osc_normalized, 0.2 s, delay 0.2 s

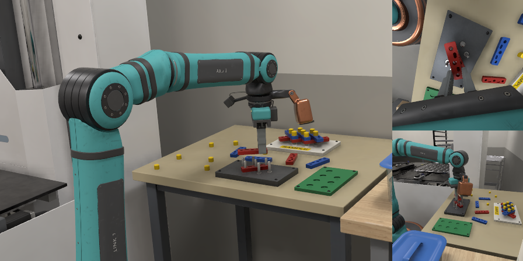R 652 72 79, -1 1 -100, 69 72 0, 21. Camera -495 -1001 549, 63 74 -25, 74 -66 -8

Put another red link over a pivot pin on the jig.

[0.007, -0.011, -0.005, -0.011, 0.001, 0.009, 1.00]
